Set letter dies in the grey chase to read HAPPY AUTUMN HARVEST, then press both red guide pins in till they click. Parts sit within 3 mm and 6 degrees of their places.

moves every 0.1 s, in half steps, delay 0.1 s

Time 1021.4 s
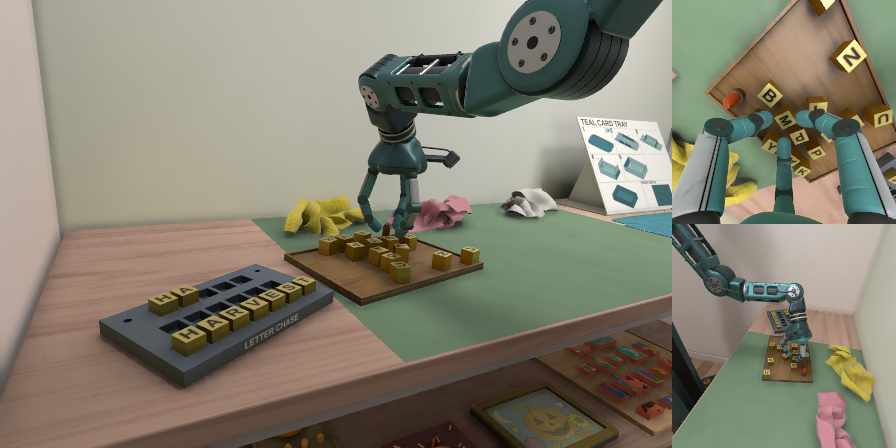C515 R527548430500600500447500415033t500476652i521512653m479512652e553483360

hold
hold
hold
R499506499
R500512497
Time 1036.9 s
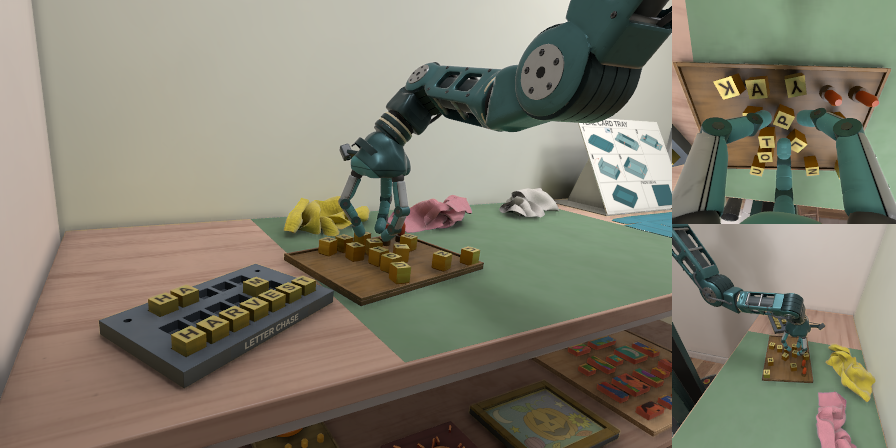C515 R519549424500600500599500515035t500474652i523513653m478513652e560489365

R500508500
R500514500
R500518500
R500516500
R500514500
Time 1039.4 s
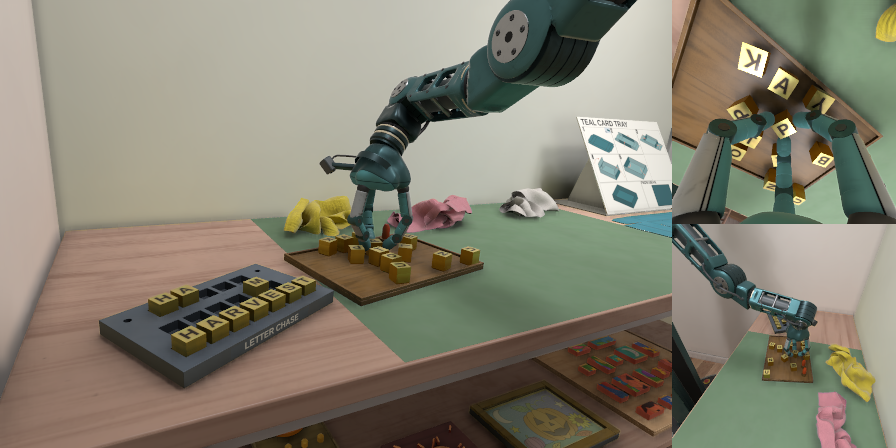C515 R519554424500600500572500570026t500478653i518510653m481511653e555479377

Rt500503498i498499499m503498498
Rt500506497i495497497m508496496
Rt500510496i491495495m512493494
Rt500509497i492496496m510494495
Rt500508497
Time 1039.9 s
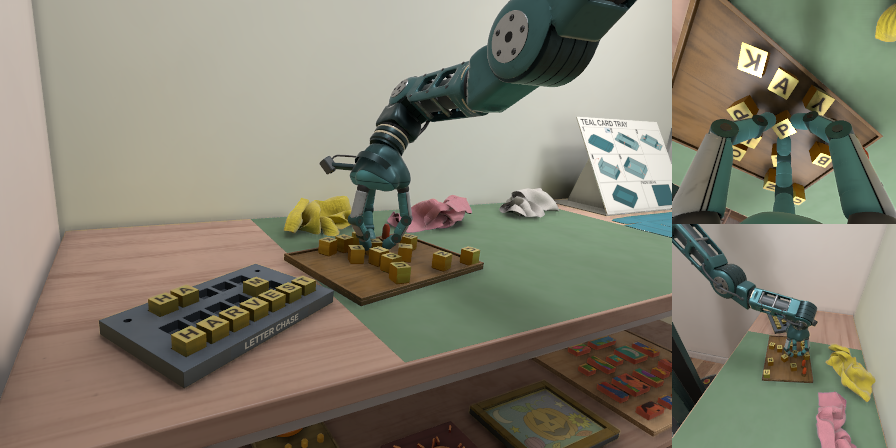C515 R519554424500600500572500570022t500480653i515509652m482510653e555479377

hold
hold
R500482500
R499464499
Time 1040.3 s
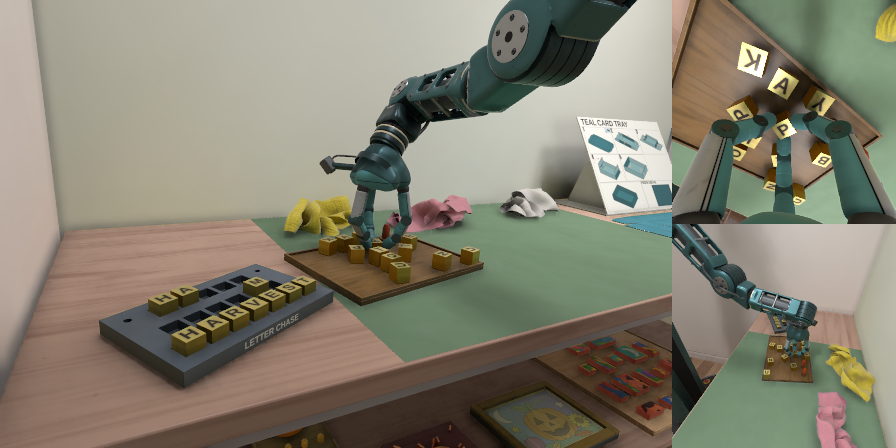C515 R519554424500600500572500570021t500480653i515509652m483510653e555479377

R488444489500506500500
R473434473500512500500
R450442454500522500500t500509496i492496496m511493495
R431460436499530499500t500510496i491495495m512492494
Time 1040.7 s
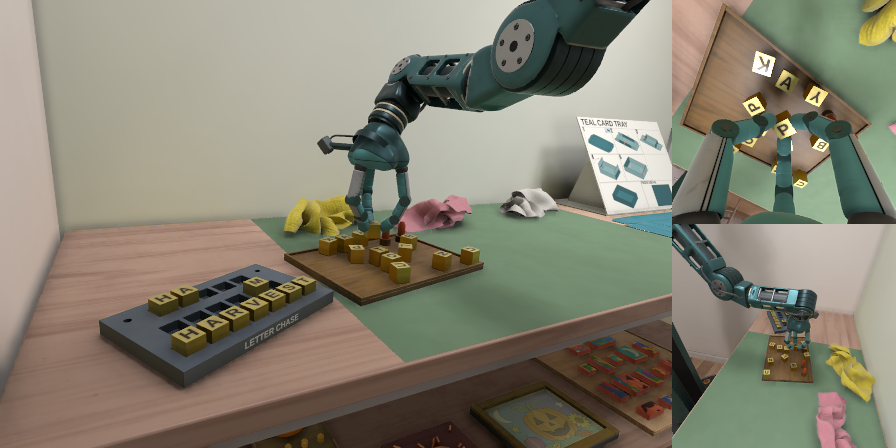C515 R517543422499600501574500567021t500480653i515509652m483510653e555483373

R419478425497534500500i490494495m513492494
R416488422499536501500m513492494
R418496421500536500500m513492494
R419498422500536500500
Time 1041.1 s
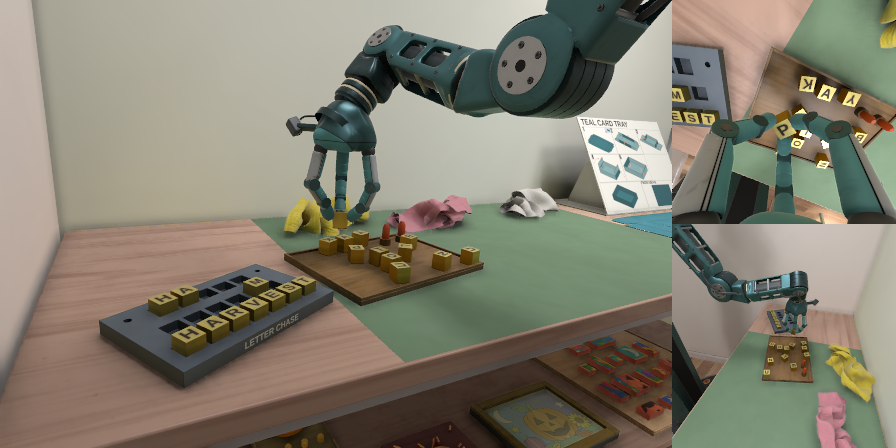C515 R501538408500600500588500548021t500480653i515508652m483510653e552489361

R418498424499536501500
R418500424500536503500
R418502424501534501500m512491493
R419506422500534500500m512491493
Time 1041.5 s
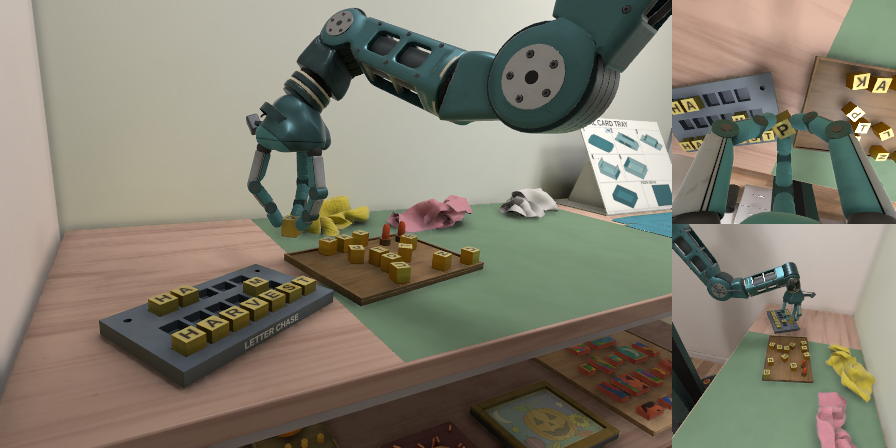C515 R484537392500600500597500524021t500480653i515508652m483510653e547492351

R420512427500534500500m512491493
R427520431500532503500m512491494
R443528446500526503500m512491494
R461532463500518500500m512491494
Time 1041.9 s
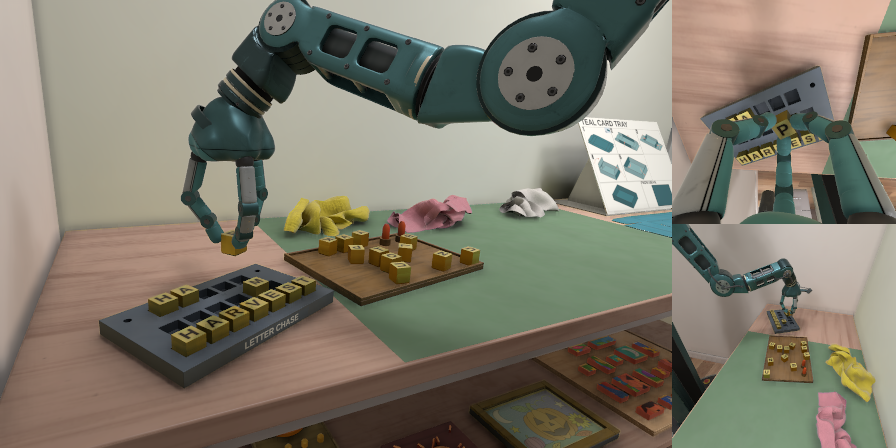C515 R468540377500600500600500501021t500480653i515508652m483510653e542492343

R480528481500510500500m512491493
R490520492t500511495m512491493
R500512500m512491493
R501506501m512491494
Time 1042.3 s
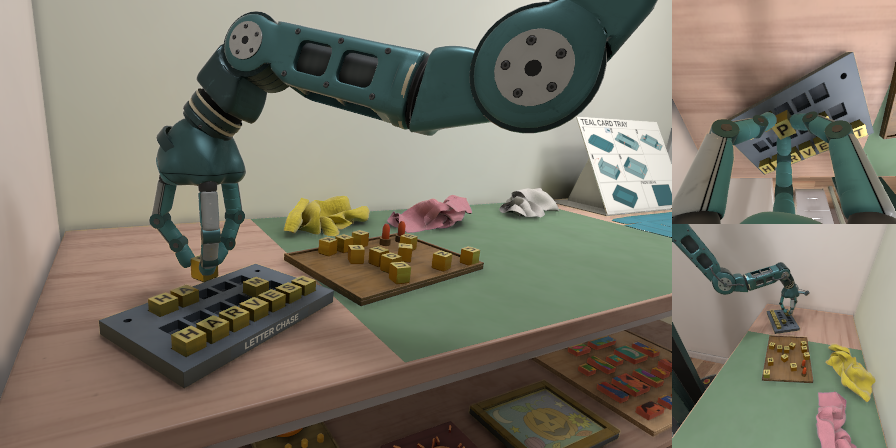C515 R462546371500600500600500492021t500480653i515508652m483510653e539491341

Rt500510496m512491494
R500500500m512491494
Rm512491494
Rm512491494
R500500500m512490493
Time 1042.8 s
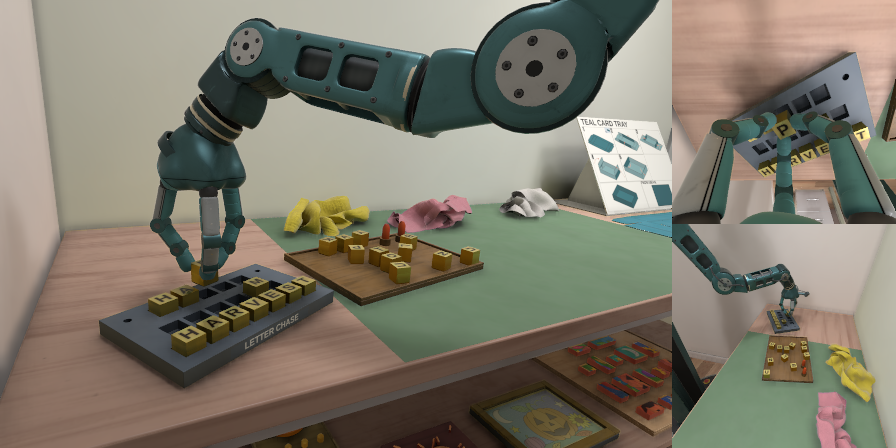C515 R462547371500600500600500492021t500480653i515508652m483510653e539491341

R500504500m512490493
R500510500m512490493
R499514501500502500500m512490494
R500514503m511490494
R500510500i491495496m511490494
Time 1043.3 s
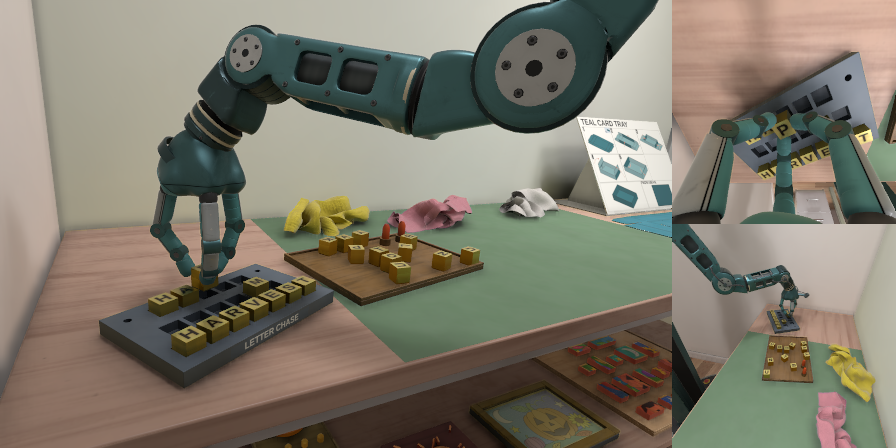C515 R462549372500600500600500491021t500480653i515508652m483510653e539491341

R500510500m512490493
R500508500m512490493
R500508500m512490493
R501508499m511490493
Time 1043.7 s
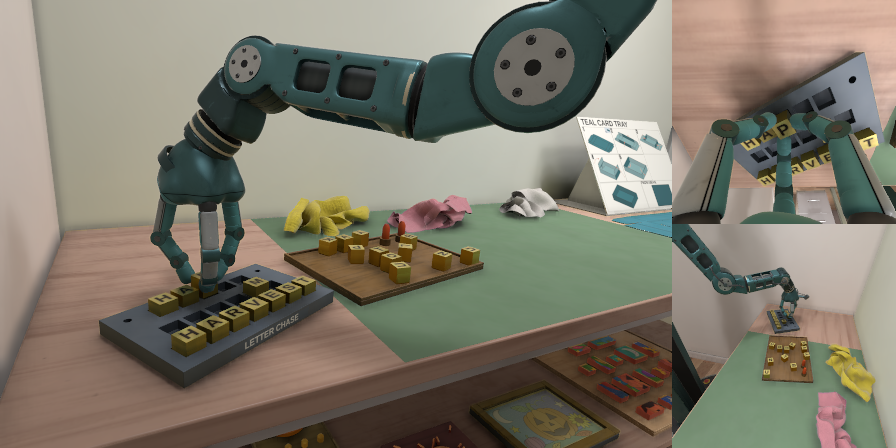C515 R462551372500600500600500491021t500480653i515508652m483510653e539491341

R500510500m511490494
R500508500m511490494
R500506500m511490494
Rm511490494
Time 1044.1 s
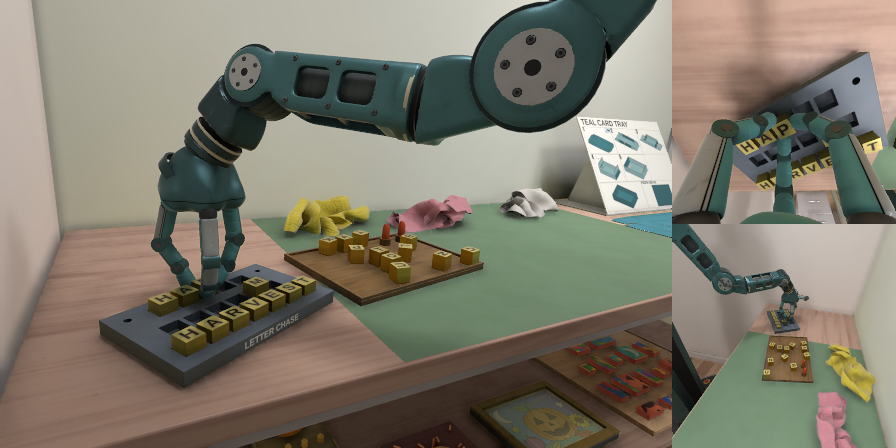C515 R462553372500600500600500491021t500480653i515508652m483510653e539491341

Rm511490494
Rm511490494
Rm511490494
R500500500t500508497i493496497m509492496
Rt500503499i498499499m503497499
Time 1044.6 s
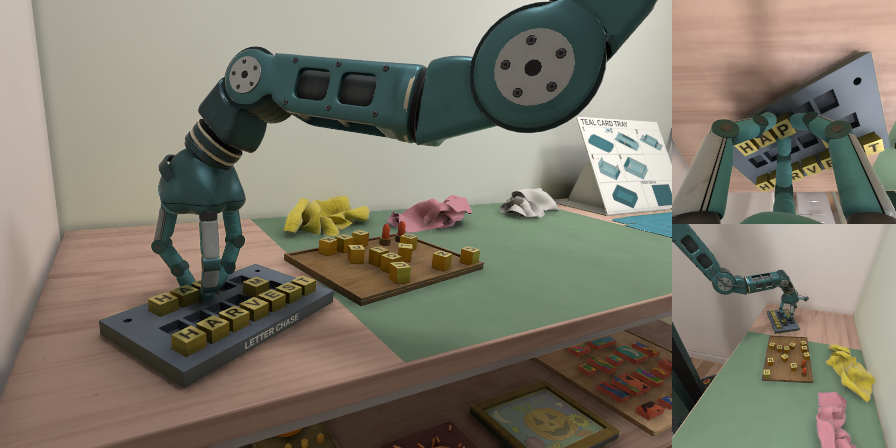C515 R462554372500600500600500491021t500480653i515508652m483510653e539491341

Rt500499500i501500500m499500500
Rt500499500i501501500
Rt500498500i502501500m499501500
Rt500498500i502501500m498501500
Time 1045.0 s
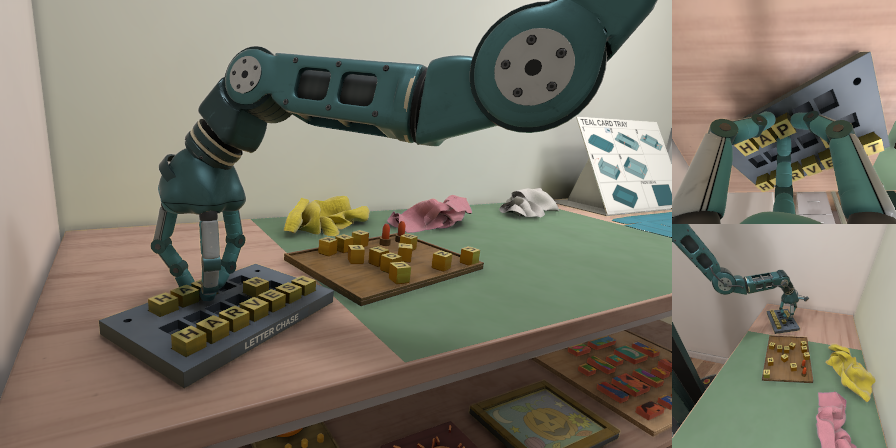C515 R462553372500600500600500491025t500478653i517510653m481511653e539491341

Rt500497500i502501500m497502500
Rm498501499
Rt500499499i502501499
Ri502501500m500500499
R500498500t500501500i502501500m501500500
R500482500t500501500
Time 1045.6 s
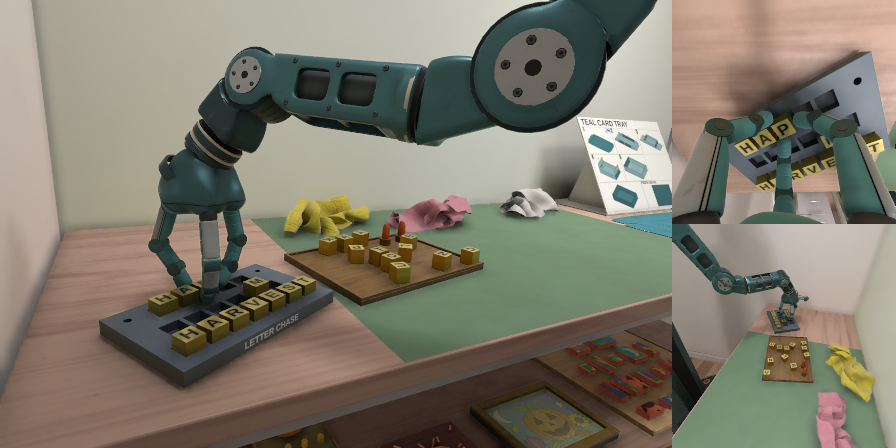C515 R462554372500600500600500491030t500476652i519511652m479512652e539491341

R504466502t500499500i502501500m499500500
R525452513500504500500t500499500
R550448525500510500500
R576458536500518500500
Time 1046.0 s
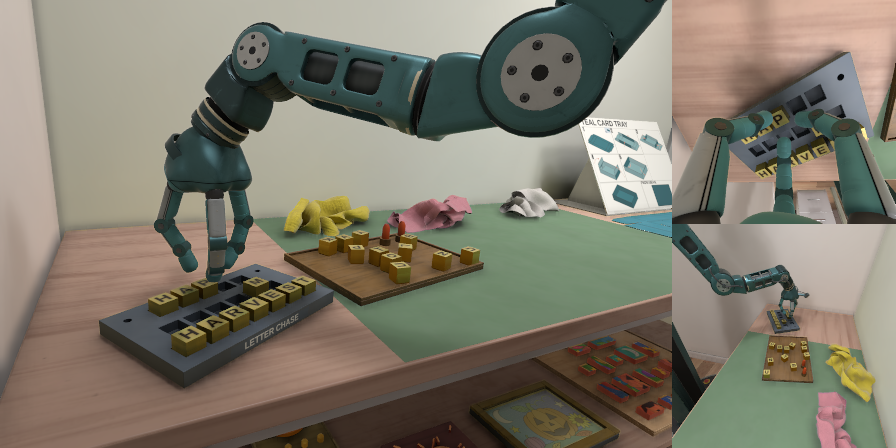C515 R465546373500600500599500489032t500475653i521512652m479512652e540492341

R591472544500522500500
R601486546499522499500
R602492548499522499500
R601498549500522497500
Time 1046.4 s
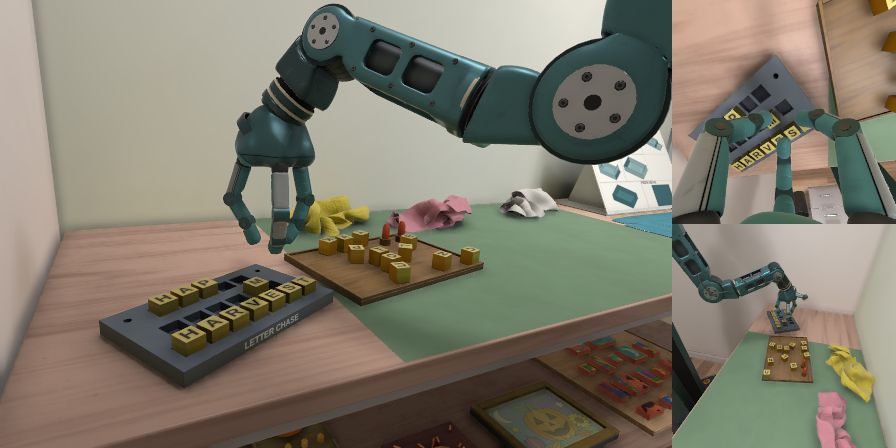C515 R484541382499600500597501475033t500475653i521512652m478512652e552497340

R601500549501522499500
R602502548501522499500
R602500548500524500500
R601500549499524499500
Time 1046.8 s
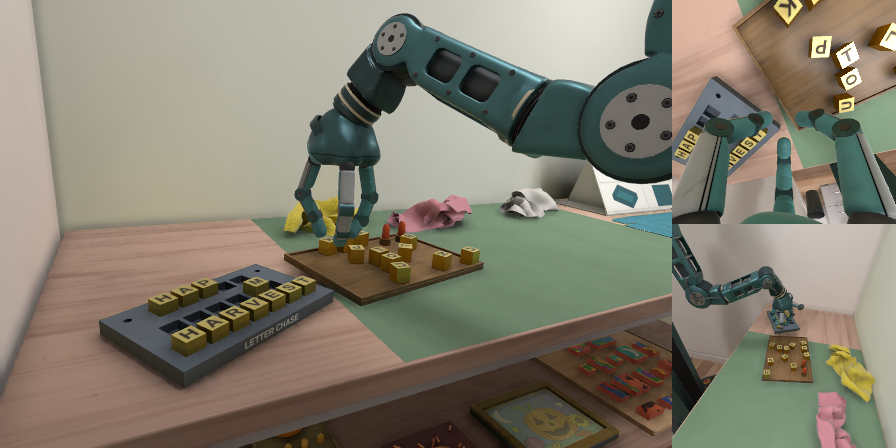C515 R505541392499600500591501459033t500475653i521512652m478512652e563500337

R601500549500522497500
R601504549500522497500
R601506549501522499500
R595512546501522499500
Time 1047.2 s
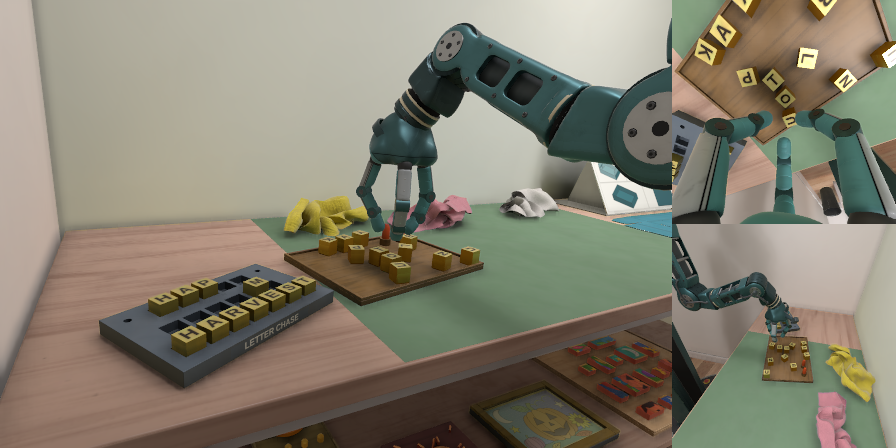C515 R526541402499600500583500445033t500475653i521512652m478512652e569500336

R590518543501520499500
R573524533501516499500
R553526525500510500500
R529526514499506499500
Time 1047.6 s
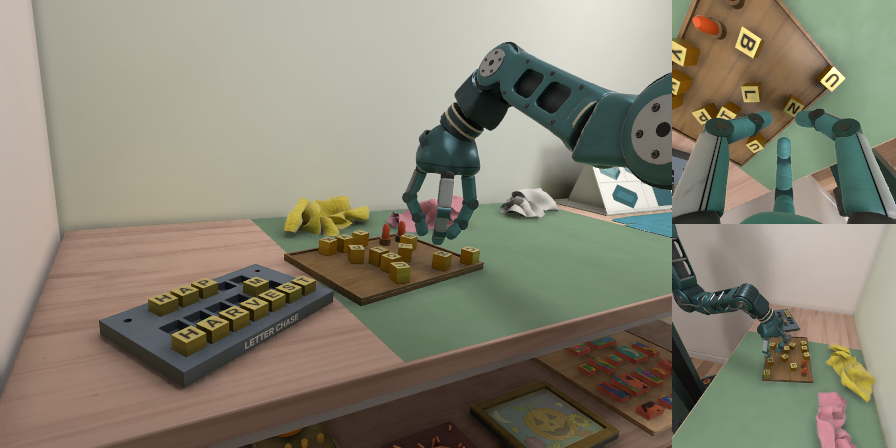C515 R543545410499600500575501434033t500475653i521512652m478512652e572501336

R512520508
R501512501
R500506500
hold
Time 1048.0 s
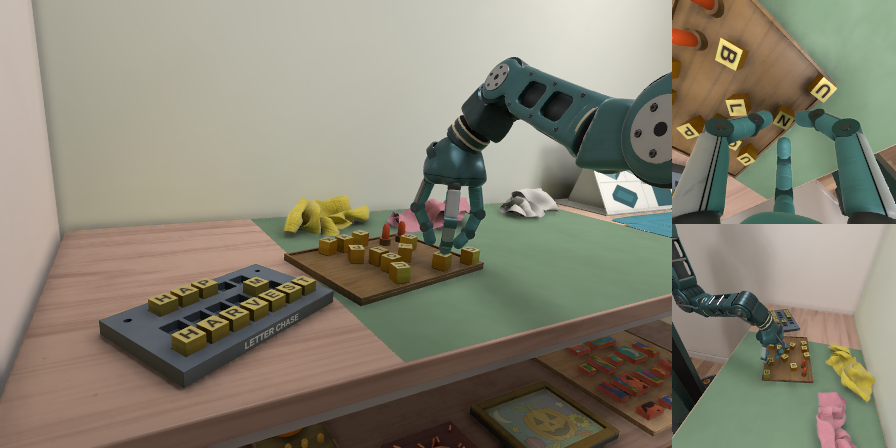C515 R546548412500600500574500433033t500475653i521512652m478512652e573501336

hold
hold
R499506499501500499500
R499514499
R500518497
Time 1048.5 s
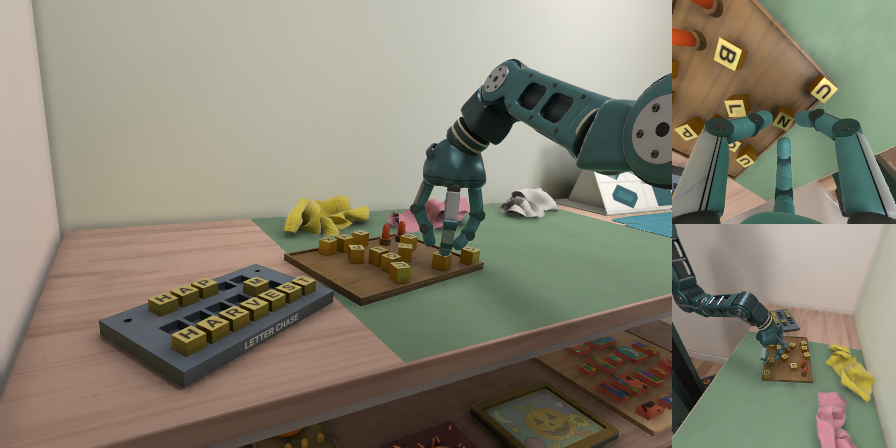C515 R546550411500600500574500433033t500475653i521512652m478512652e573501336

R500518500
R500516500
R499510501
R500504500
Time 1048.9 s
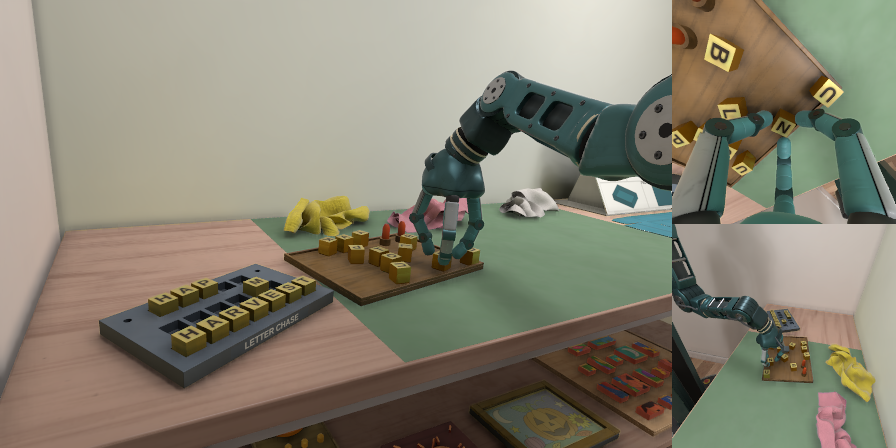C515 R546553411500600500574500433033t500475653i521512652m478512652e573501335

R500502500
Rt500503500i498499500m502499500
Rt500506500i496498500m504498500
hold
Rt500506500i496498500m504498500
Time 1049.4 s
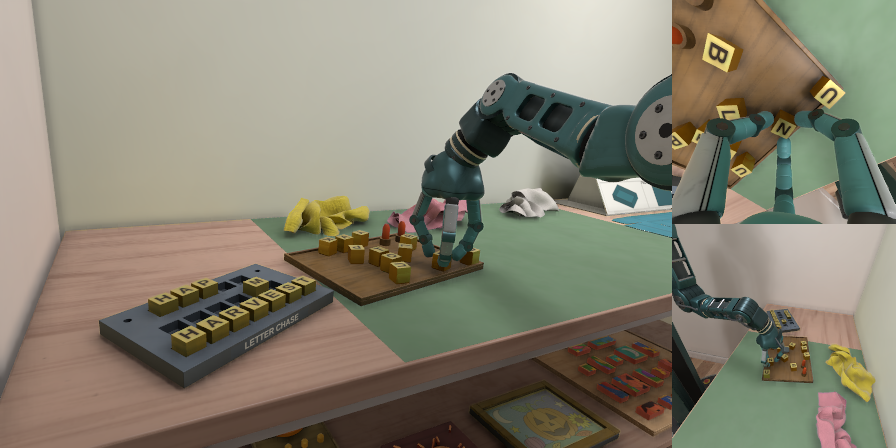C515 R546553411500600500574500433029t500478653i520511652m480512652e573501335

Rt500506500i499500500m502499500
Rt500503498i496498498m504498498
Rt500505497i492495496m508495496
Rt500506496i487493494m512493494
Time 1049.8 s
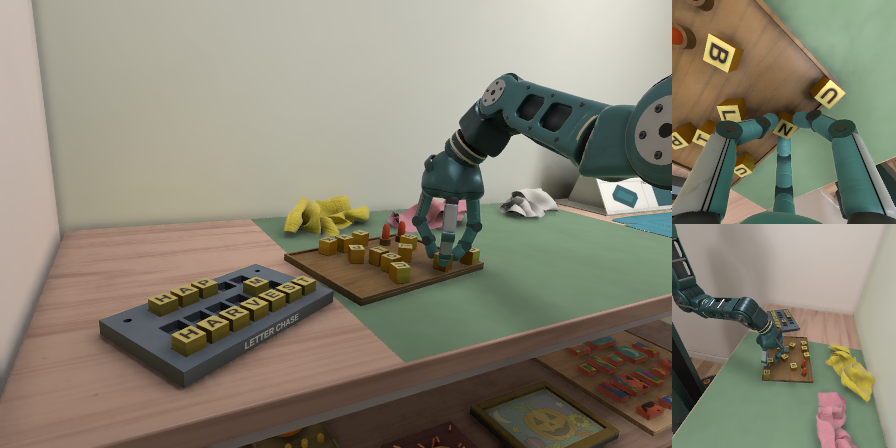C515 R546553411500600500574500433023t500483653i518511653m481511653e573501335

Ri488494494
hold
Ri489494495
Ri489495495
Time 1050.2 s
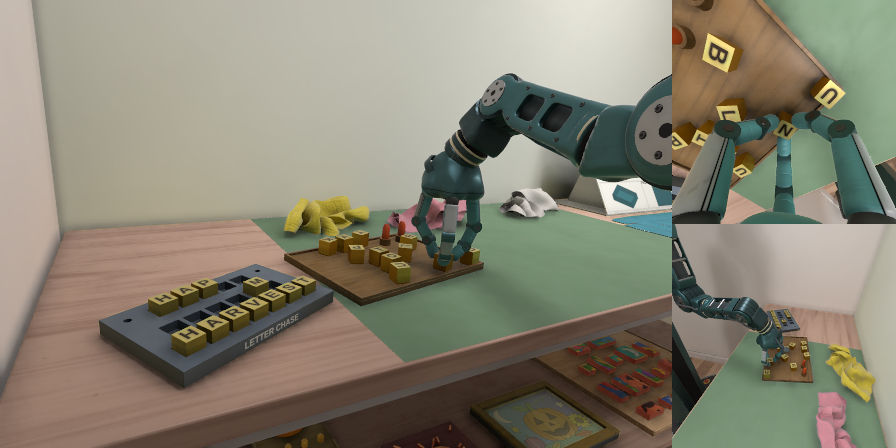C515 R546554411500600500574500433020t500484651i517510652m483510652e573501335

Ri489495495
R500496500i489495495m512494495
R500480500i489495495m512495495
R500464500500498500500i489495495m512495495
R496454498503488500500i489495495m512495494
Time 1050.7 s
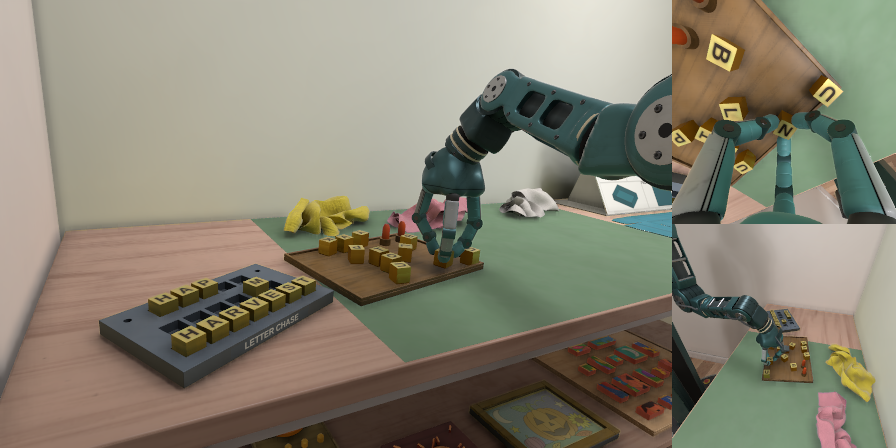C515 R546551411500600500574500433020t500484651i517510652m483510652e573501335

R492452494504478502500i489495495m512495494
R488462492507468502500i488495495m512495494
R486476494507462502500i488495495m512495495
R485486492507460502500i488495495m512495495
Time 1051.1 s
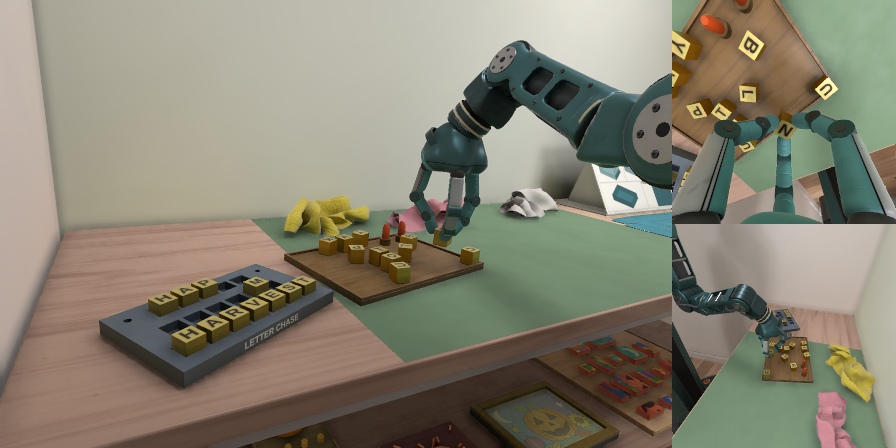C515 R544543410499600504585503447020t500484651i517510652m483510652e573501336

R485488492507460502500i488495494m512495494
R483492491508460500500t500504498i488495494m512495494
R483492491508460500500i488496494m512496494
R482492489508460500500i488496495m512496495
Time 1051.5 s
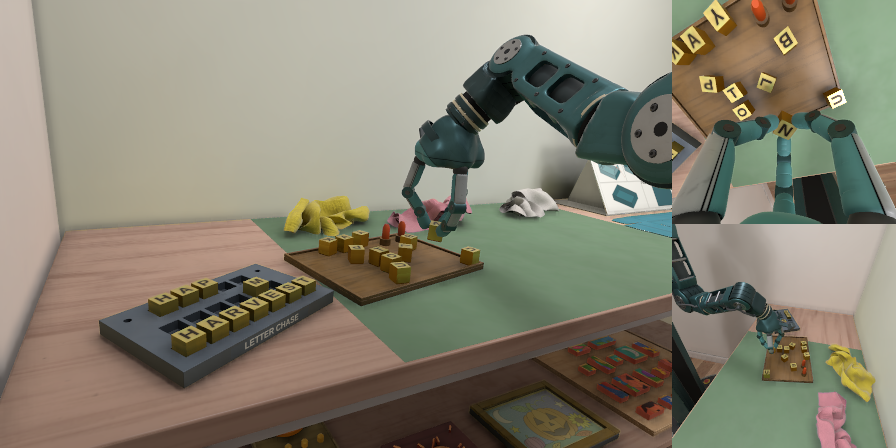C515 R541541409496599510596506474020t500484651i517510652m483510652e573501336

R482492492508460500500i488496495m512496495
R481494491507460499500i488496495m512496495
R482496489507462499500i488496494m512496494
R482496489510462499500i488496494m513496494
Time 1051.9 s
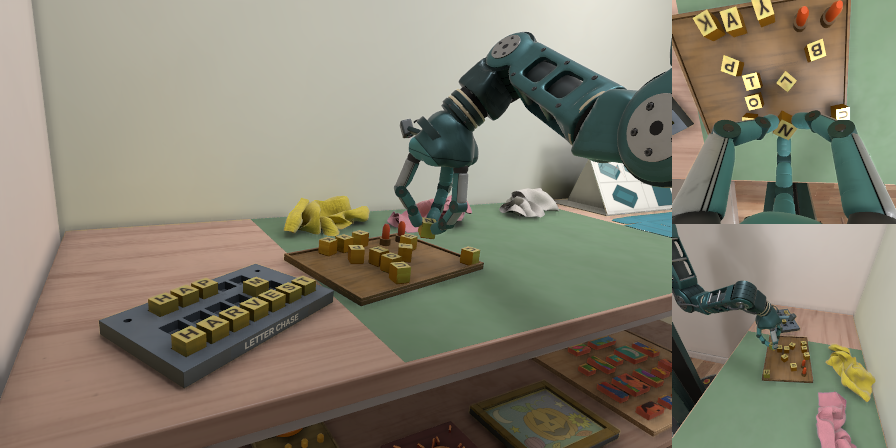C515 R537539407494599514600506503020t500484651i517510652m483510652e572500337

R483496491513462499500i488496494m513496494
R483496491514462501500i488496495m512496495
R482496489514462501500i488496495m512496495
R482496489513462499500i488496495m512496495
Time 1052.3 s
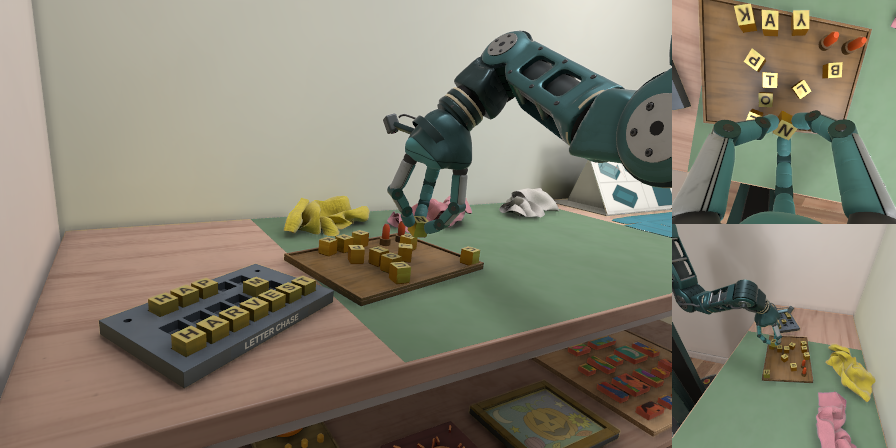C515 R533538405489597521595505530020t500484651i517510652m483510652e572500337

R482498489514462498500i487496494m513496494
R483498491516462497500i487496494m513496494
R483498491516462497500i487496494m513496494
R481498491516464497500i487496495m513496495
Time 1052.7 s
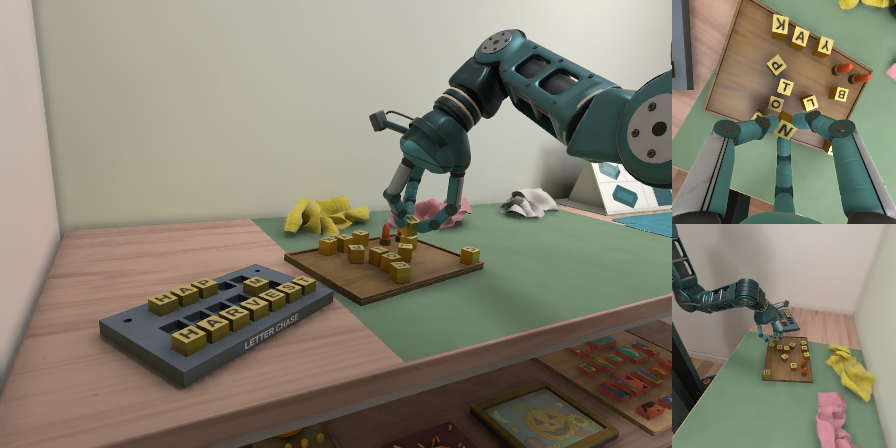C515 R529538403484595528583498555020t500484651i517510652m483510652e572501336

R481498491516464497500i487496495m513497495
R482498489514462495500t500503499i487496495m513497495
R483498491516462497500i487496494m513496494
R483498491517464495500i487496494m513496494
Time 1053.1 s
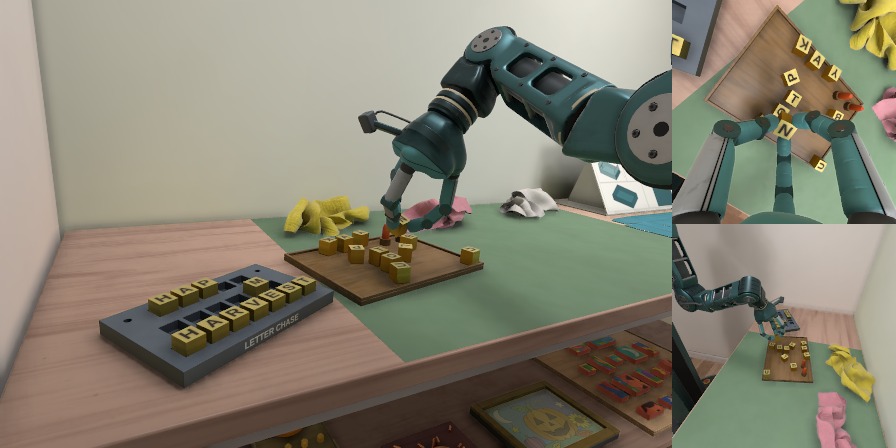C515 R525538402478592533566489575020t500484651i517510652m483510652e571501336

R482498489520464495500i487497494m513496494
R482498489519466494500i488497494m513497494
R482500489519466494500i488497494m513497494
R483500491520466495500i488497495m513497495
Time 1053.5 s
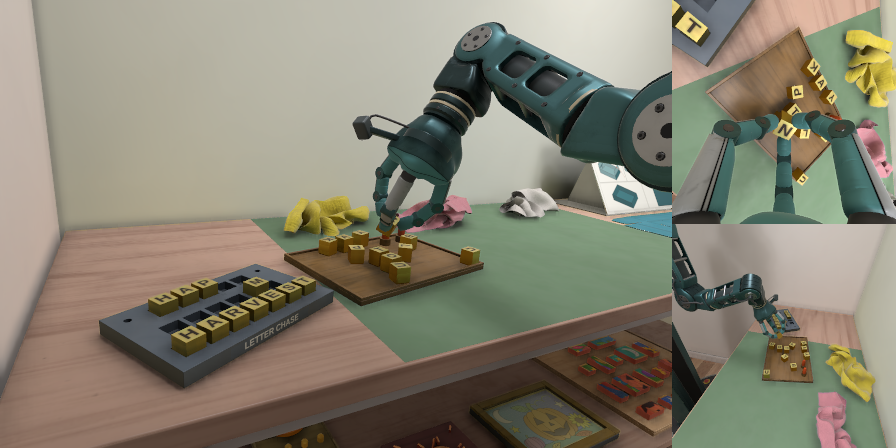C515 R521537400472588539545476586020t500484652i517510652m483510652e571501334

R483500491520466495500i487497495m513497495
R483500491522466494500i487497495m513497495
R482500489523466493500i486496494m514497494
R482500489523466493500i487497494m514497494
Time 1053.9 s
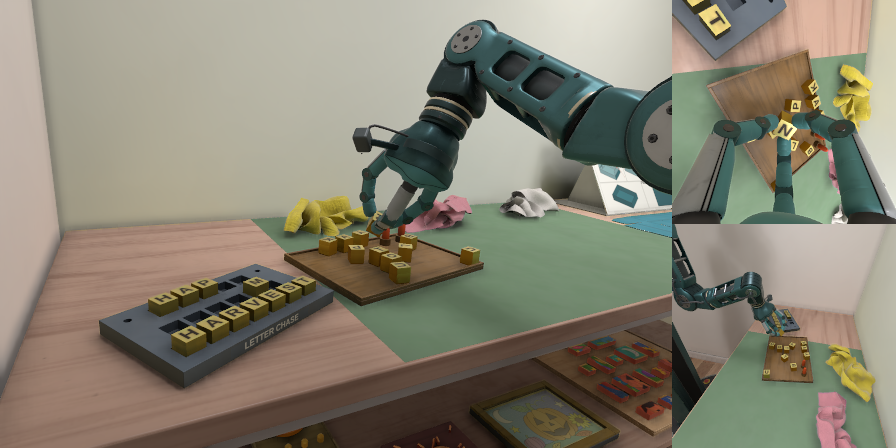C515 R518537398465583544521461589020t500484652i517510652m483510652e571501332

R481500491523468493500i487497495m513497494
R481500491522468491500i487497495m513497494
R481500491520466490500t500503499i487497495m513497494
R483498491519466488500i487497494m513497494
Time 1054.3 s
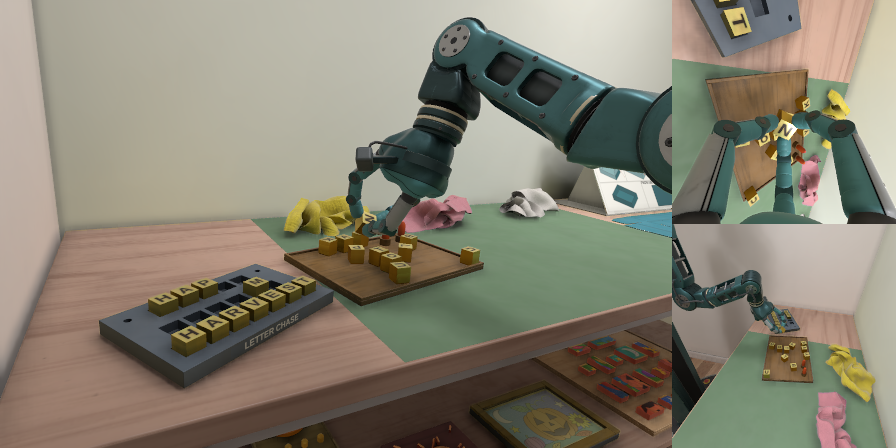C515 R513537396459577548498446584020t500484652i517510652m483510652e571501330

R483500491519468485500i487497495m513497495
R481500491519468485500i487497495m513497495
R479500489519466485500i487497495m513497495
R481498491518466484500i487497494m514497494
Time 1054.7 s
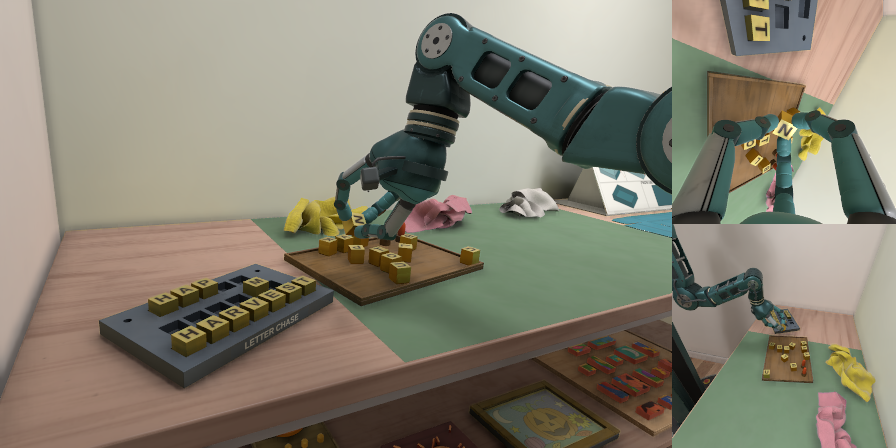C515 R509537394455575548473437572021t500484652i517510652m483510652e571501329

R481500491516468482500i487497494m514497494
R479500492516468482500i487497494m514497494
R481500491518468484500i487497495m513497494
R481500491518468484500i487498495m513497494
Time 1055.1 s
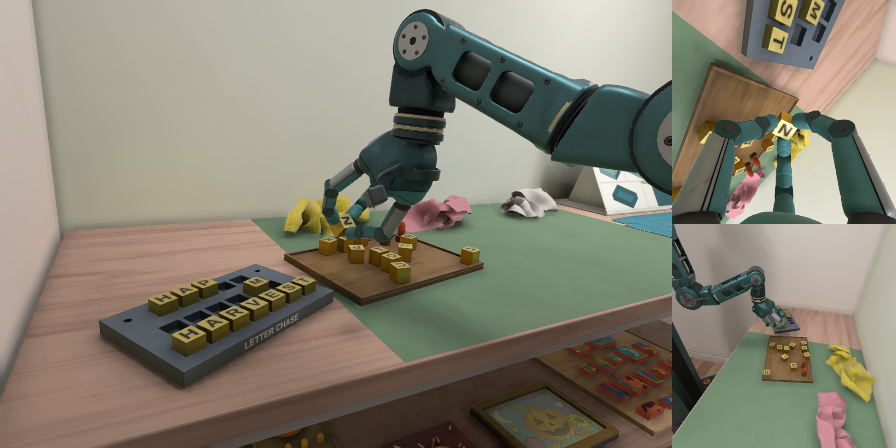C515 R505537392452575547449434555020t500484652i517510652m483510652e569501330

R481500491516468482500t500502499i487498495m513497494
R479500492515468481500i487498494m513497494
R481500491515466481500i487498494m513497494
R481500491515466481500i487498495m513497495
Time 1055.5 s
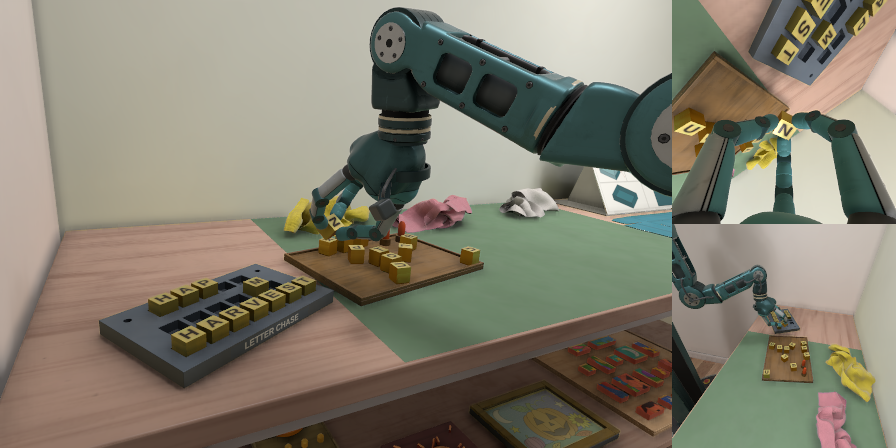C515 R501538390452576544431436533021t500484652i517510652m483510652e567501330

R481500491514468479500i487498495m513497495
R479500492512468481500i487498495m513497495
R481500491511468479500i486497494m514497494
R482502492510468478500i487497494m514497494
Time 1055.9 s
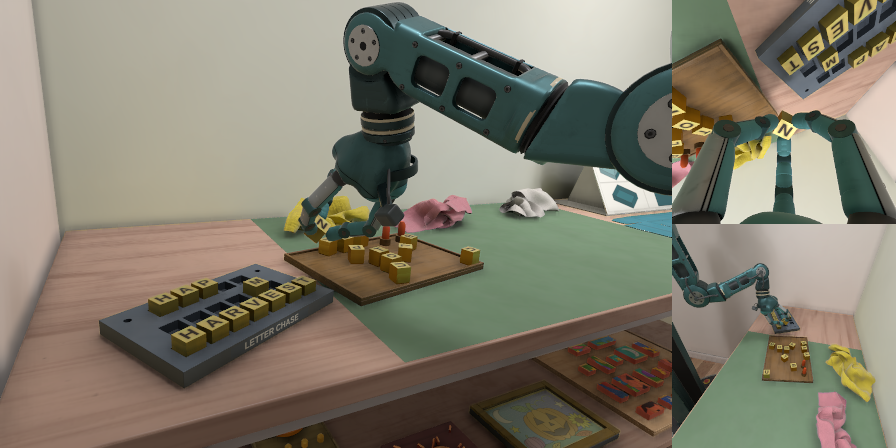C515 R497538388452578540417445509021t500484652i517510652m483510652e563500331

R479500492508468479500i487498495m514497494
R481502491507466478500i487498495m513497494
R482500492505466476500i487498495m513497494
R483502493503468476500i487498495m513497494
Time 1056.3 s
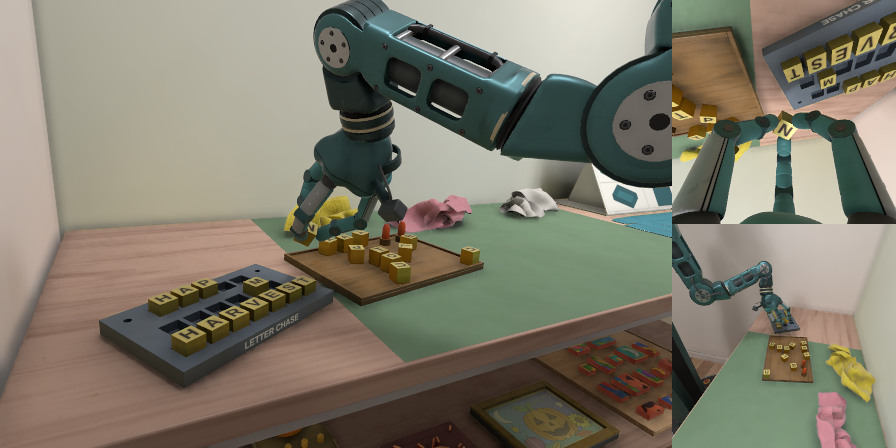C515 R493539386457584533410459485021t500484652i517510652m483510652e559499333

R481502493501468475500i487498495m513497495
R482502492500468476500i487498495m513498495
R483502493498470474500i487498494m513498494
R483502493497470476500i487498494m514497494
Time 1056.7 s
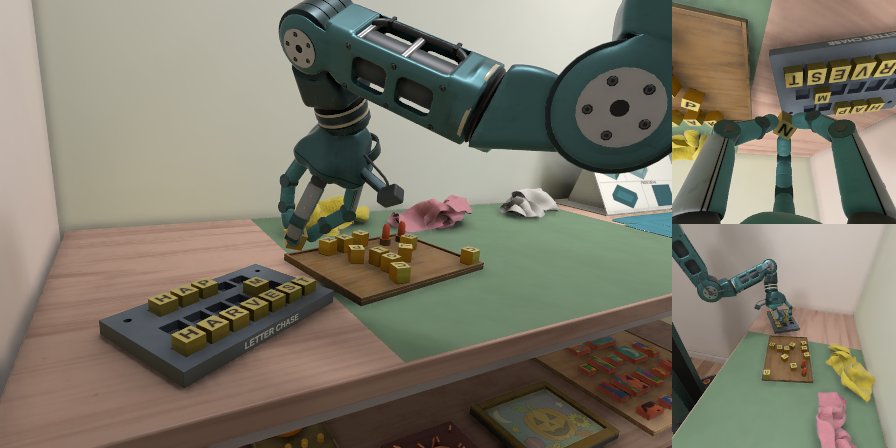C515 R490539384465591525410476464021t500484652i517510652m483510652e552498335

R483504493496470474500i487498494m514497494
R485504495493468474500i487498495m513498495
R483504496493468474500i487498495m513498494
R482506495493468477500i487498495m513498494
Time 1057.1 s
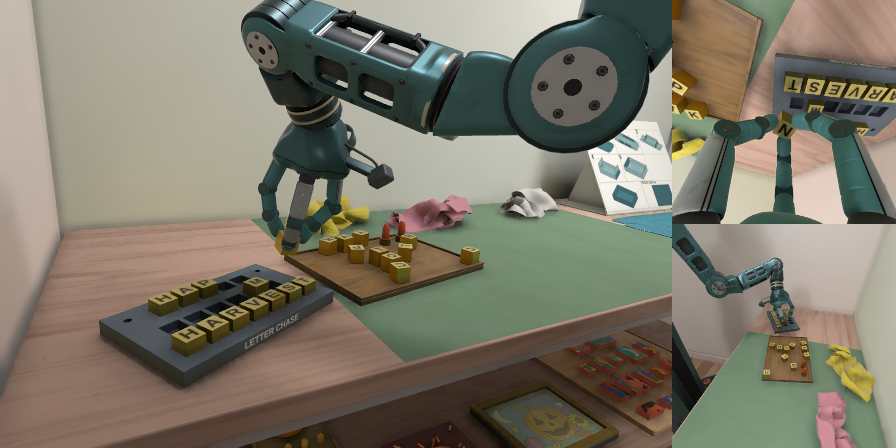C515 R487540383479597515417490445021t500484652i517510651m483510652e544494337

R483506493493468480500i487498495m513497494
R486508494493468480500i487498495m513497495
R486508496491468481500i487498495m513497495
R486512496492472483500i487498495m513498495
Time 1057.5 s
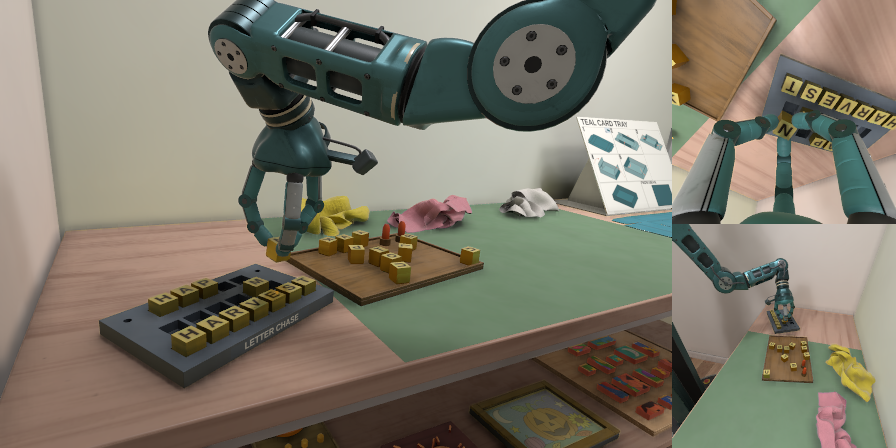C515 R484542382492600506431499427021t500484652i517510651m483510652e538491339

R489512497494480487500i486497494m514497494
R494508497496488493500i486497494m514497494
Ri486497494m514497494
Ri487498495m513497494
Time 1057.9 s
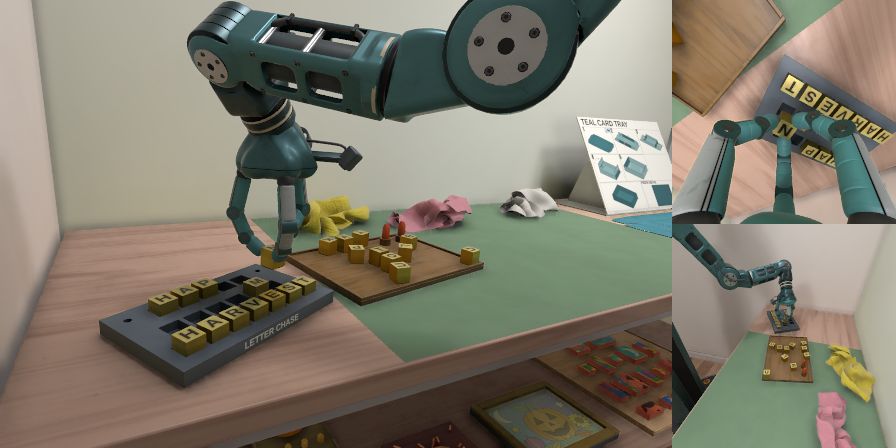C515 R482544381500600501441501419021t500484652i517510651m483510652e533488341

Ri487498495m513497495
R500502500i487498495m513497495
R499506499500498500500i486498494m513497494
R497510500499496499500i486497494m514497494
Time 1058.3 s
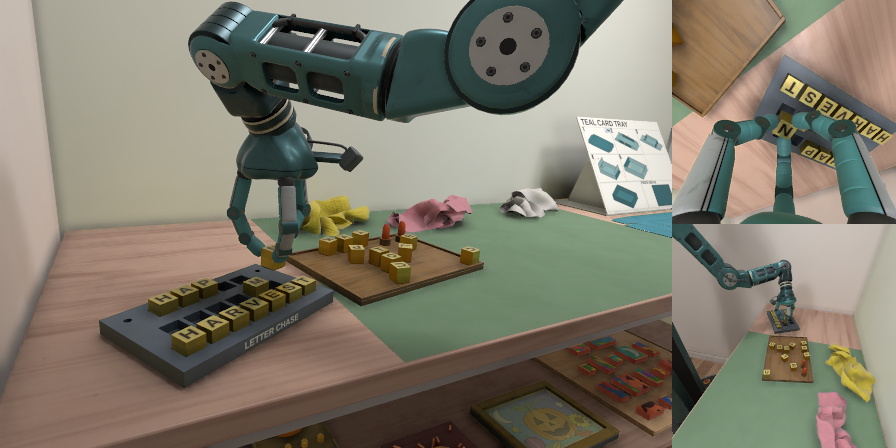C515 R482545381499600501441500419021t500484652i517510651m483510652e533488341

R499510499i486497494m514497494
R500506500i487498495m513498495
Ri487498495m513498495
Ri487498495m513497495
